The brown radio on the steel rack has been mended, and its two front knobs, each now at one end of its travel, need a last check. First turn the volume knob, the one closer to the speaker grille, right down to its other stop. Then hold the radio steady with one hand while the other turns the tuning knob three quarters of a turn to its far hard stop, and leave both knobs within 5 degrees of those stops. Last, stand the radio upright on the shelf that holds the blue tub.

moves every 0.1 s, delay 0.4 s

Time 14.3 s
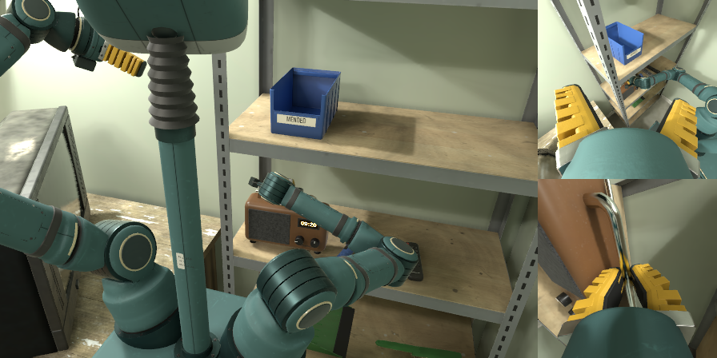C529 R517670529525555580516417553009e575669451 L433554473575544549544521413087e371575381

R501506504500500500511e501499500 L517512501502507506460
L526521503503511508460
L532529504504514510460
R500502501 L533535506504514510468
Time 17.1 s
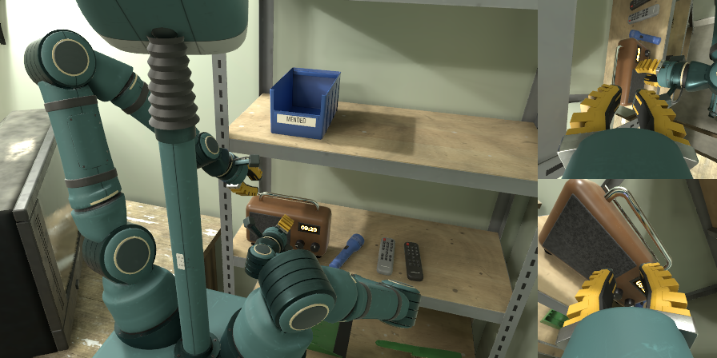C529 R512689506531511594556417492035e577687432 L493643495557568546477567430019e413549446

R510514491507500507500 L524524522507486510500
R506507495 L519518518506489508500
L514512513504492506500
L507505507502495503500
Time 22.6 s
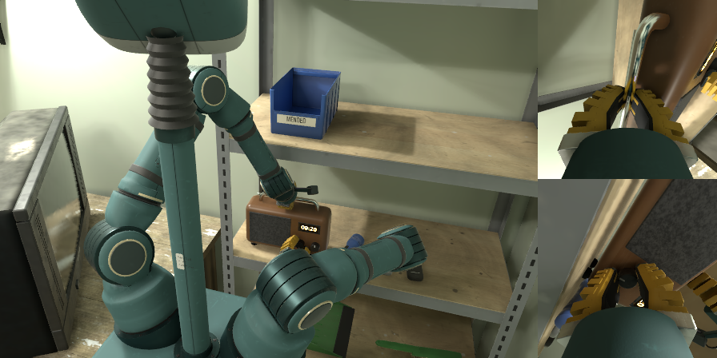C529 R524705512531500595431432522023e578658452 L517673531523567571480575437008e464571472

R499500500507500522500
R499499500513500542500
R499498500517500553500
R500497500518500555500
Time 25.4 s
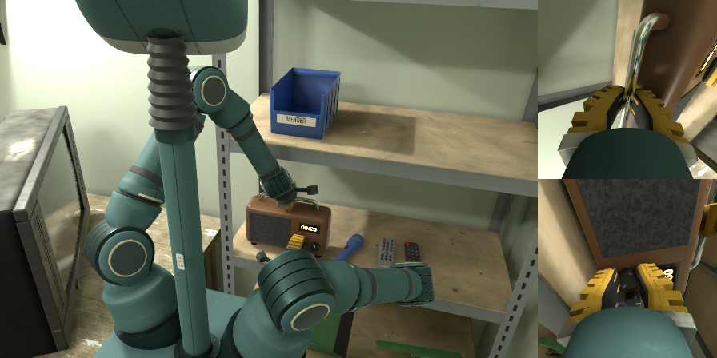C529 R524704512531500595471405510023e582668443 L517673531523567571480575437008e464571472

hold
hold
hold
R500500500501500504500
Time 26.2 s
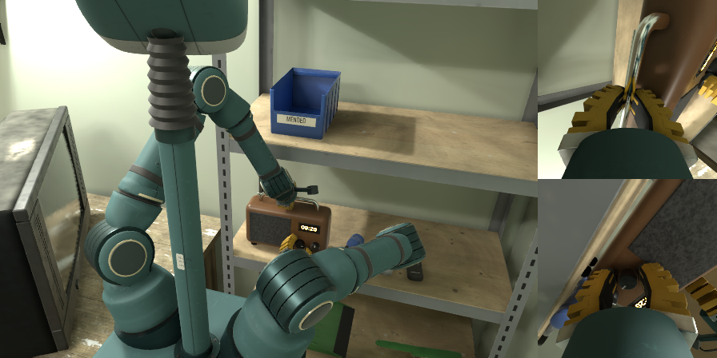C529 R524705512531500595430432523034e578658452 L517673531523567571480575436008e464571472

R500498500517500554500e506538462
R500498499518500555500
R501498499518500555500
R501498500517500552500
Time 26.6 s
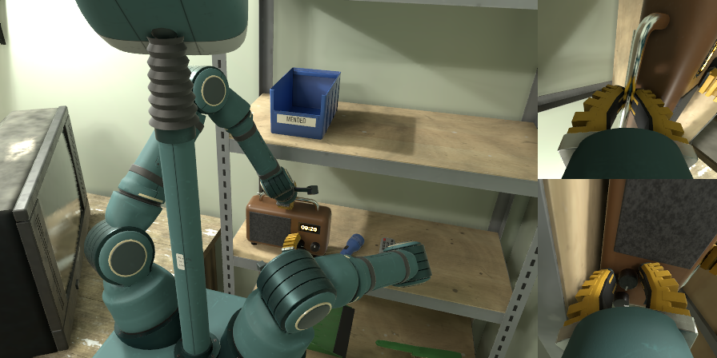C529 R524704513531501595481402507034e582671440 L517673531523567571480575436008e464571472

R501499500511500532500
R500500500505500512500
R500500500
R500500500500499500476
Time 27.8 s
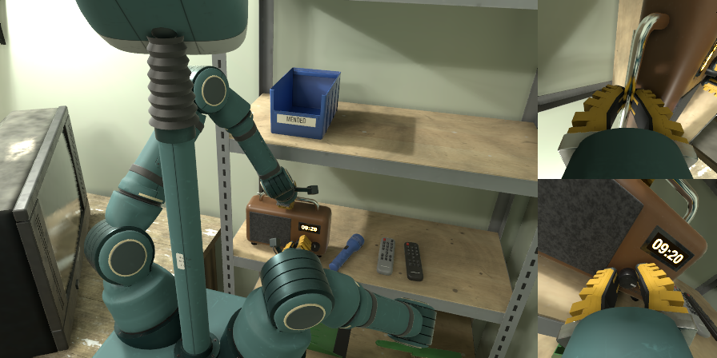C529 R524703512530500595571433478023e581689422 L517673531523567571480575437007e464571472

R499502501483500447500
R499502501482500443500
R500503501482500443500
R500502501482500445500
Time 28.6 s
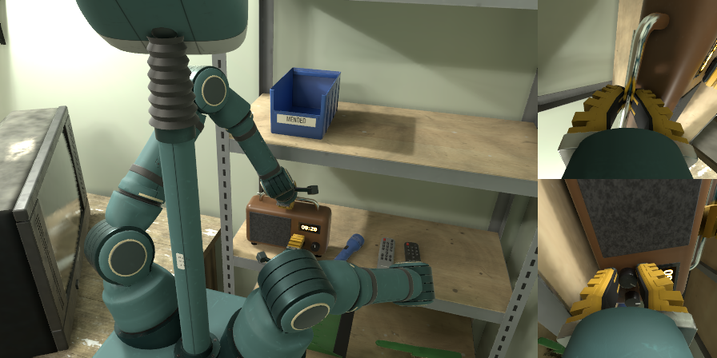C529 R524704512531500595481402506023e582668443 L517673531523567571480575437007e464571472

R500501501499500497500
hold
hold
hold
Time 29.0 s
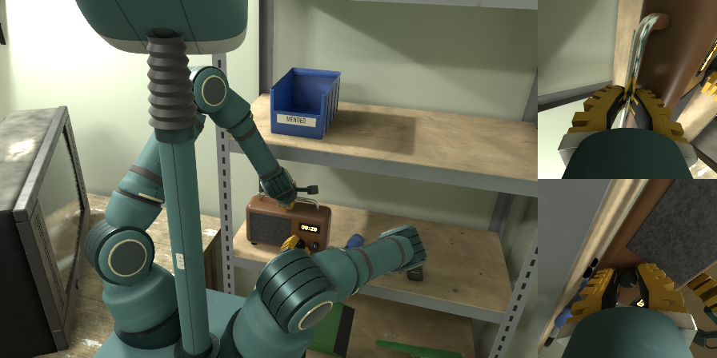C529 R525705512531500595431432523025e578658452 L517673531523567571480575437007e464571472

hold
R497499491500499500500
R497499482
R506498479500499500500
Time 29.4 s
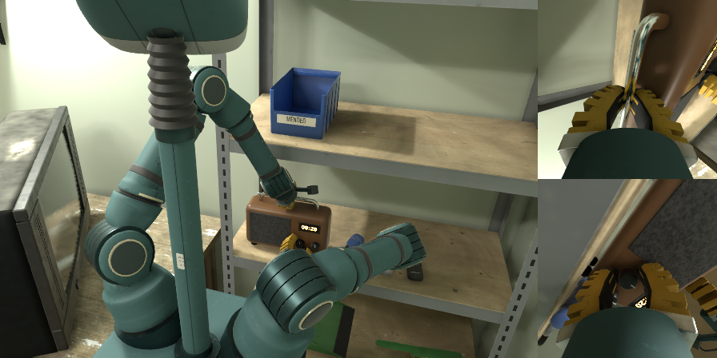C529 R525705512531500595430433523034e578658452 L517673531523567571480575436007e464571472

R519497482
R527496488
R528496495
R521497504
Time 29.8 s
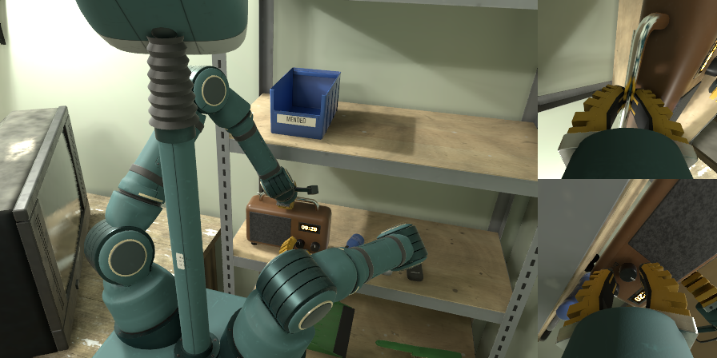C529 R525705507530500595430433522034e580658450 L517673531523567571480575437007e465571472

R512499511
R506500513
R504500511
R502500506
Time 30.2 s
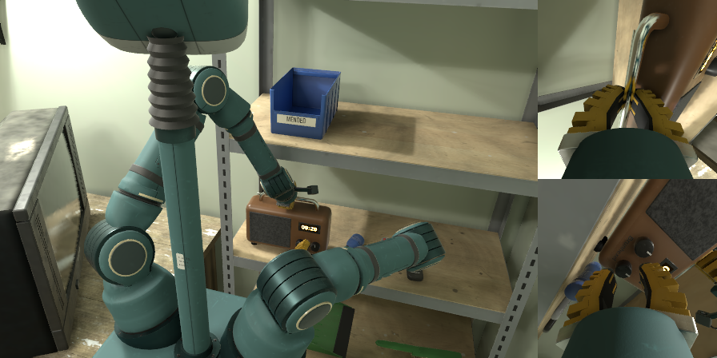C529 R535703504530500595429433522034e586651444 L517673531523567571480575437007e464571472

R500500502
hold
R500500500500499500476
R500500500
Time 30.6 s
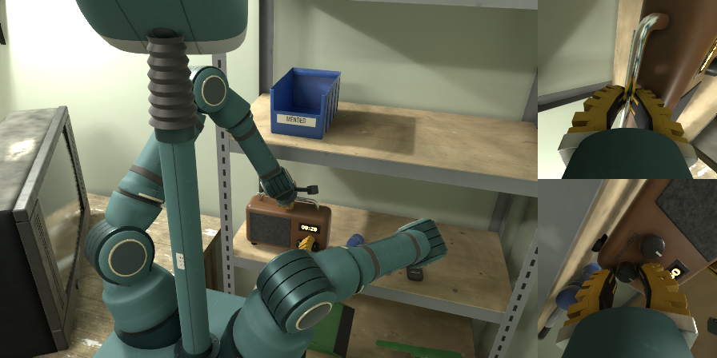C529 R537703509530500595429433522034e586650445 L517673531523567571480575436007e464571472

hold
hold
hold
hold
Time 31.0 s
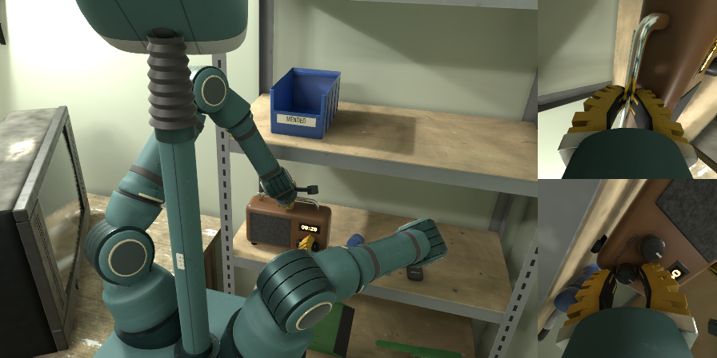C529 R537703509529500596429433522034e586650445 L517673531523567571480575436007e464571472

R500499501501500503500
R500500501507500522500e507517484
R501501501513501543500
R501501500516500553500
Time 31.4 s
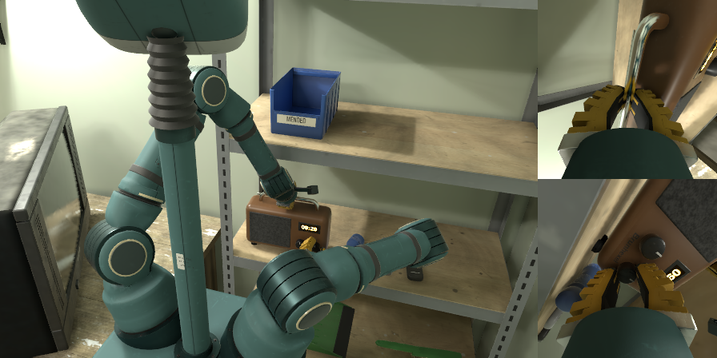C529 R537703508529500596429433522023e586650444 L517673531523567571480575437007e464571472

R500502501517500555500
R500502501517500554500
R499502500517500557500
R499502500516500555500
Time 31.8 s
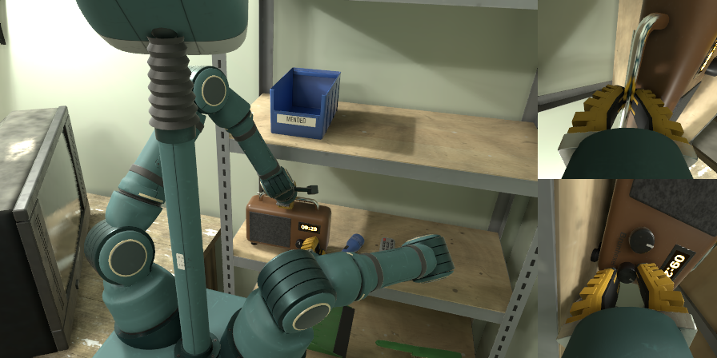C529 R537704508529500596472404509023e590660434 L517673531523567571480575436007e464571472

R499501500515500551514
R499500500510500534500
hold
hold
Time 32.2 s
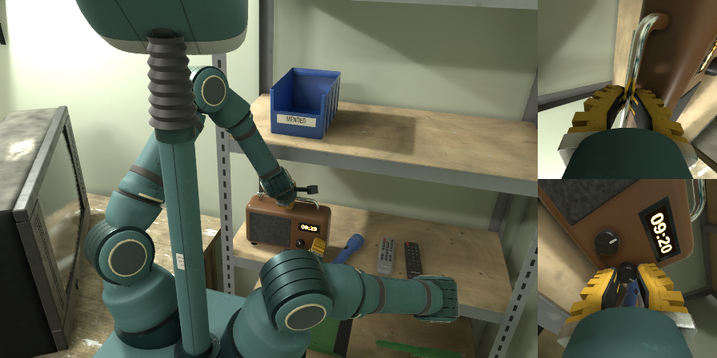C529 R537705509529500596548413485023e590675420 L517673531523567571480575436007e464571472

hold
hold
R500501500499500496500
R501500500493500478500
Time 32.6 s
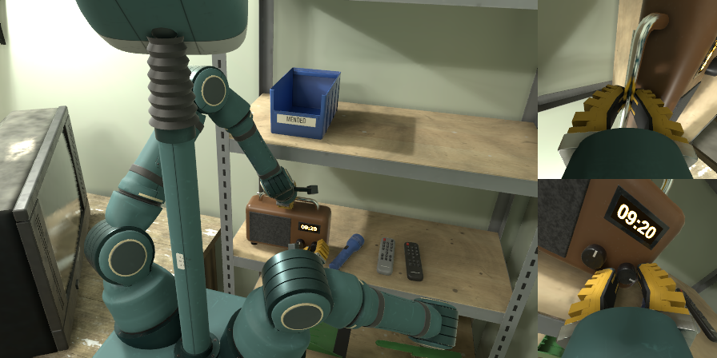C529 R537705509529500596571433478034e589681415 L517673531523567571480575436007e464571472

R501499500487500458500
R501498500484500446500
R501498500484500445500
R500497500483500444500
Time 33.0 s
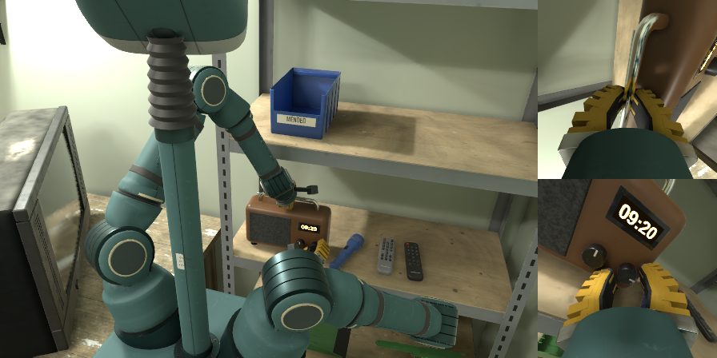C529 R537705509529500596562424481034e589679417 L517673531523567571480575436007e464571472

R500497500483501444500
R499498500484501445500
R499498500484500448500
R500499501490500467500
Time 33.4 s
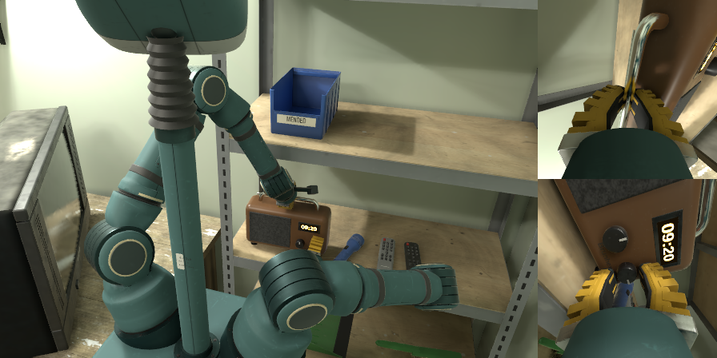C529 R537704508529500596489401503034e591663431 L517673531523567571480575436007e464571472

R500499501496500486500
hold
R500500499500501501476
hold
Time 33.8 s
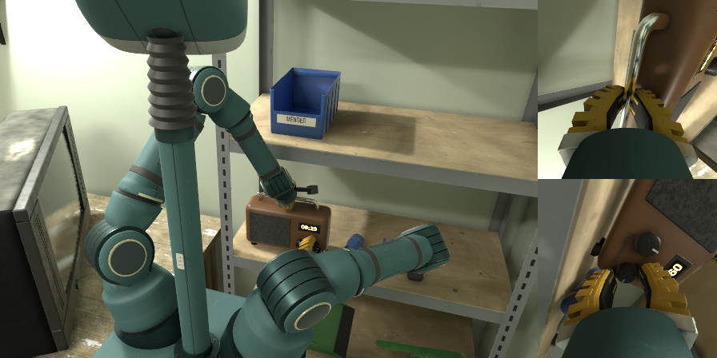C529 R537703509529500596430432521034e586650444 L517673531523567571480575436007e464571472

R500500500500500500500
hold
hold
hold
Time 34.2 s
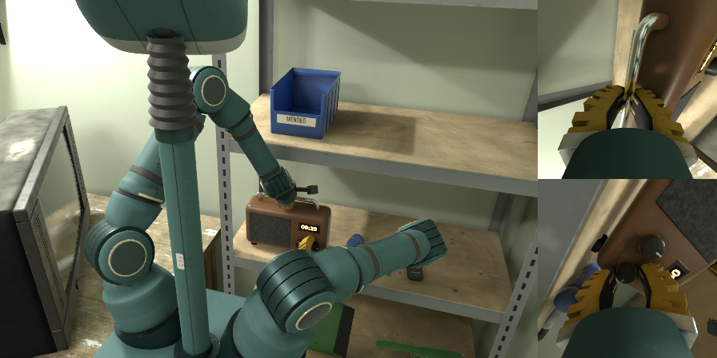C529 R537703509530500595429433522034e586650444 L517673531523567571480575436007e464571472

R501500502501500504500
R501500501507500523500
R501501501513500543500
R501502501516500553500
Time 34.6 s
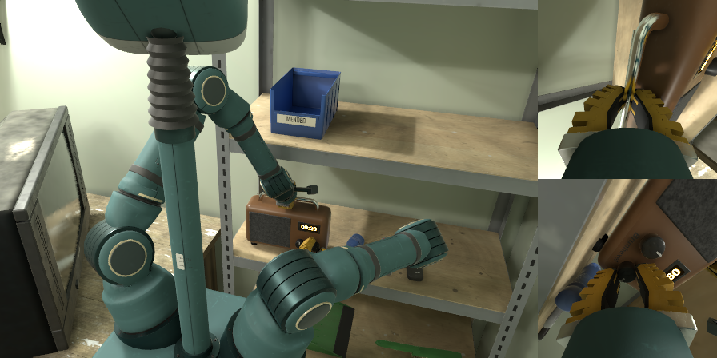C529 R537703508529500596429433522023e586650444 L517673531523567571480575437007e464571472

R501502501517500556500
R500502502517500556500
R500502502517501556500
R499502501517501555500
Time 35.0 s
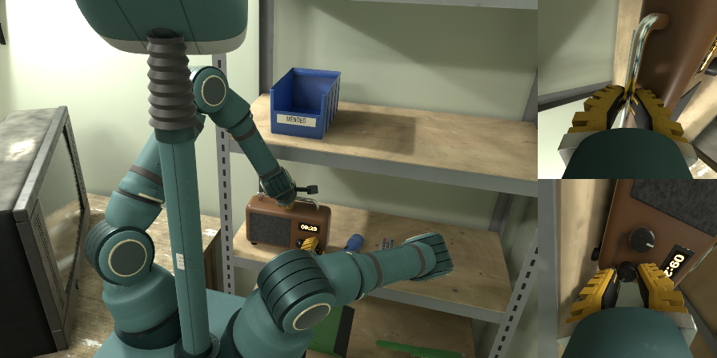C529 R537704508529500596470405509023e590659435 L517673531523567571480575436007e464571472

R499501501516500552514
R499500501510500533500
R500499501504500514500
R500499501
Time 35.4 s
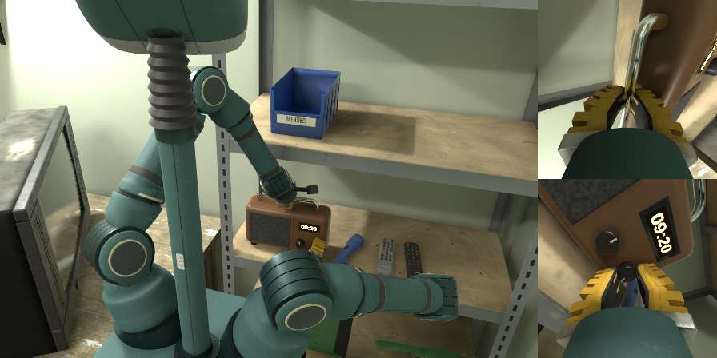C529 R537705508530500596548413485023e590675420 L517673531523567571480575436007e464571472

hold
hold
R500500499499500496500
R500500499493500477500
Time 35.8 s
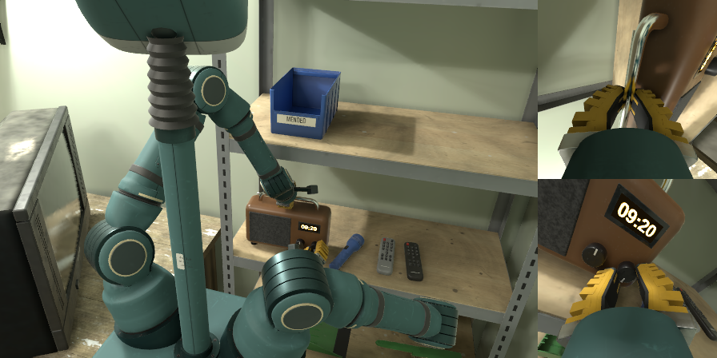C529 R537705509529500596571433478035e589681415 L517673531523567571480575436007e464571472

R501499500487500457500
R501498500484500447500
R501498500483500444500
R500498500483500445500
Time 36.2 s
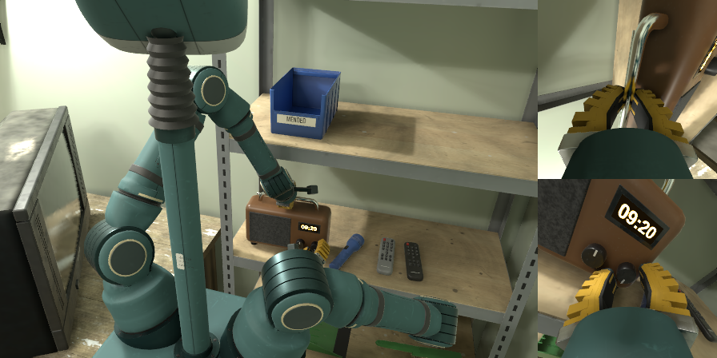C529 R537705508529500596562424481034e589678417 L517673531523567571480575436007e464571472

R500497500484500445500e494466533
R500497500484500445500
R500498500484501449500
R500499501490501468500
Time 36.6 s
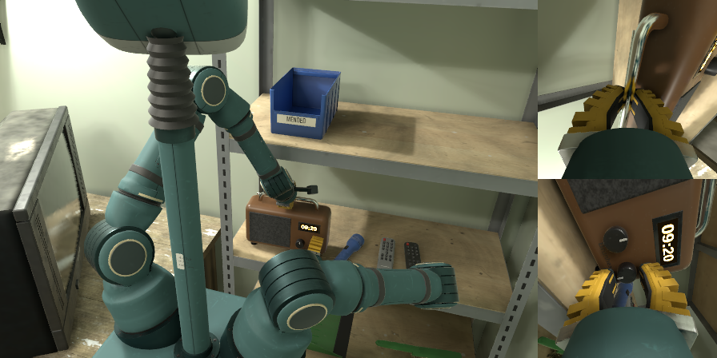C529 R537704508529500596489401503034e590663432 L517673531522567571480575436007e464571472

hold
R500500500499500498500
R500500499500500500476
R500500500
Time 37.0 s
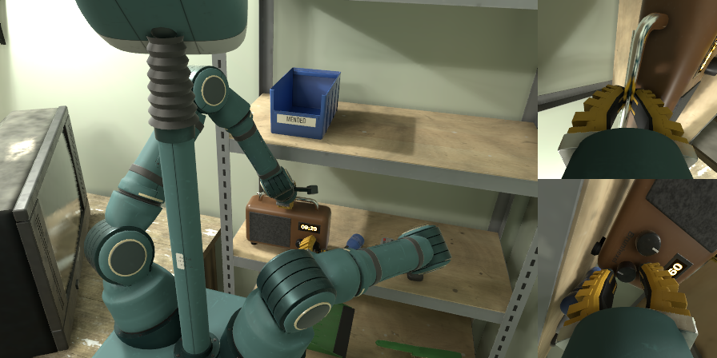C529 R537703509529500596430432521034e587651444 L517673531522567571480575436007e464571472

hold
hold
hold
hold
R500500501501500504500
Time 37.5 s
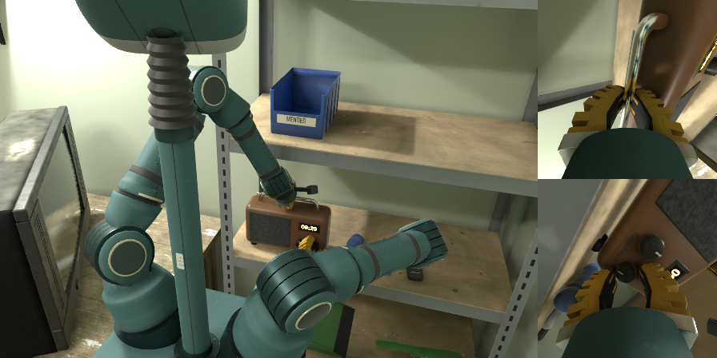C529 R537703509529500596429433522034e586650444 L517673531522567571480575436007e464571472

R501500501507500522500
R501501501513500543500
R501502501517500554500
R500502501517500555500
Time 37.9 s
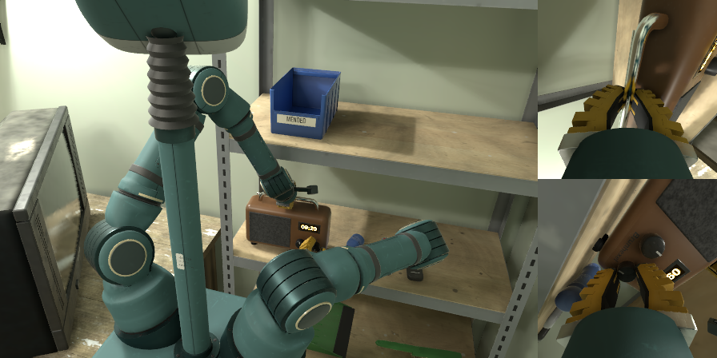C529 R537703508529500596429433522023e587651444 L517673531523567571480575436007e464571472

R500502501516500555500
R499502501516500555500
R499501501517501556500
R499501501516500552514
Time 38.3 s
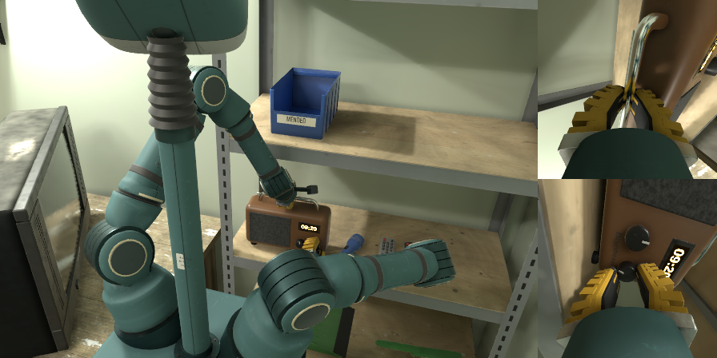C529 R537704508529500596481402506023e591664431 L517673531523567571480575436007e464571472

R499500501510500533500
R500499500504500513500
hold
hold
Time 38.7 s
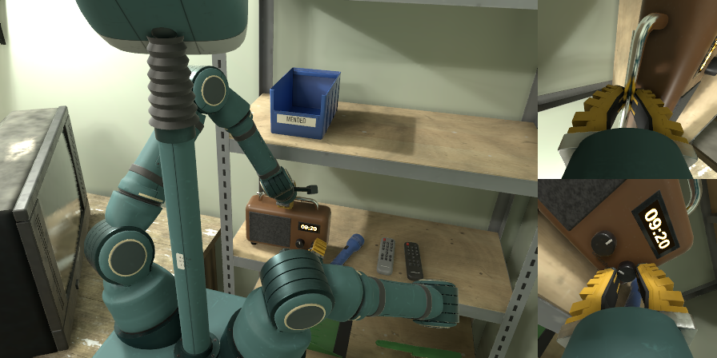C529 R537705508530500596556419483023e589679417 L517673531523567571480575436007e464571472

R500501500
hold
hold
hold
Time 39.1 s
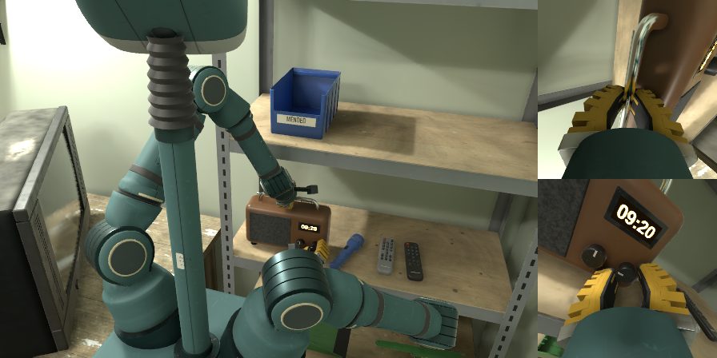C529 R537705509529500596571433478035e589681415 L517673531522567571480575436007e464571472

R498500493
R496500485
R493500476
R493500469
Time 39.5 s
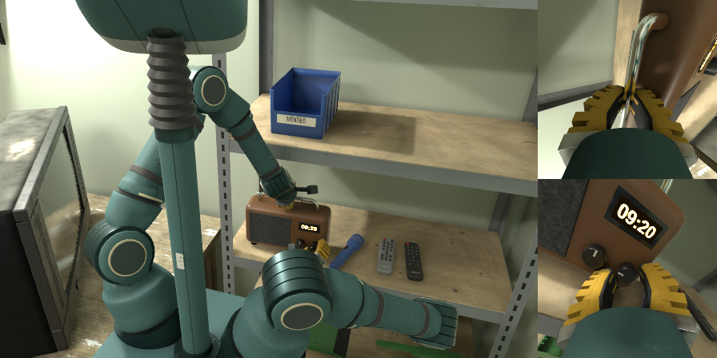C529 R537705509529500596571433478034e589681415 L517673531522567571480575436007e464571472

R501499465499499500500
R511498464498497500540
R517498462498495501540 L501497498
R517500461497494501540 L500494497
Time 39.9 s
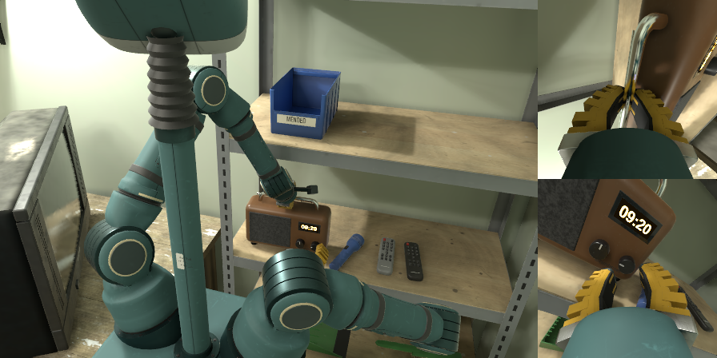C529 R534705500529500596571433478034e589682410 L517673531522567571480575436007e464571472

R517504460496493501540 L500490495
R515509462496492501525 L498487493
R511514470496492501500 L497487490
R506515482496493500500 L496487489
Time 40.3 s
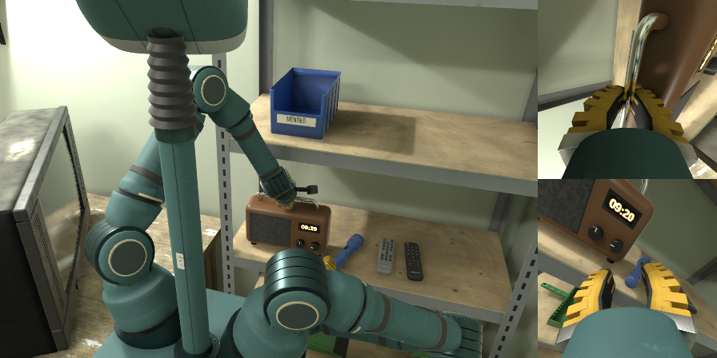C529 R541704482522504597573433486073e596673395 L517672530523567571480574436007e464570472

R502511493497496500500 L498490493
hold
hold
hold
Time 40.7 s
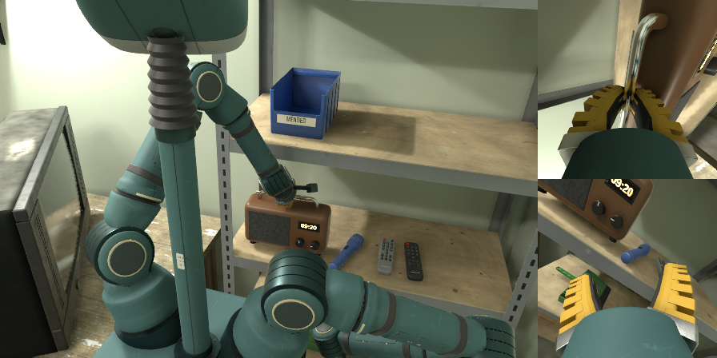C529 R544710471512510599574433498087e600662384 L516668527523567571480575437007e462567469

hold
hold
L497494486500499500500
L495489471500497500500
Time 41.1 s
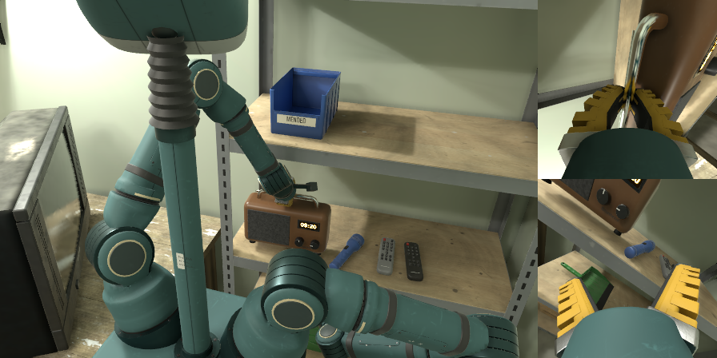C529 R544710471511511599575433499087e600661384 L516668527523567571480575437007e462566468

L494481458500497499500
L493476453500497500500
R500500499 L492470453
L493464456499500500500
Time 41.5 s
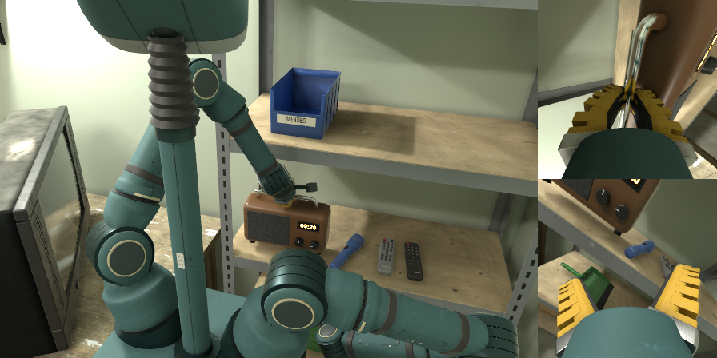C529 R544710471511511599575433499087e600661384 L515666522521567572481575436007e461564466

L495459462500502499500
L496456465500504499500
L497453468500505500500
L499450472500506500500
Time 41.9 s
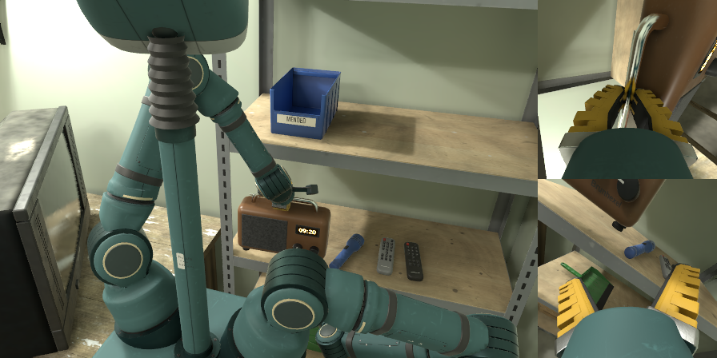C529 R544710471511511599575433499087e600661384 L512653501520567572482574436007e453555454

L501448475500507499500
L501447478500507499500
L503445480500508499500
L504445482500509499500
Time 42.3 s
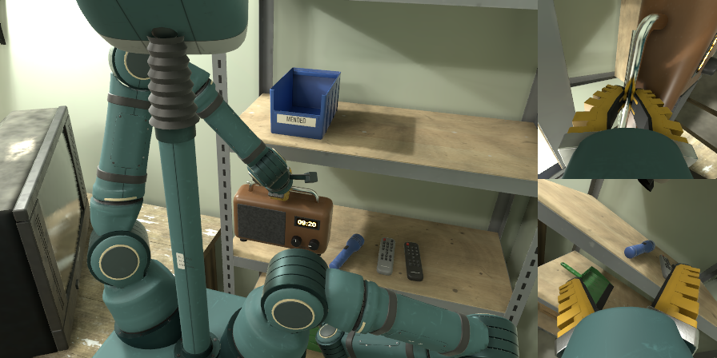C529 R544710471511511599575433499087e600661384 L511634488525567570477574437007e437548443

L506445483500510499500
L507443484500510500500
L509444485500510500500
L511445486500510499500
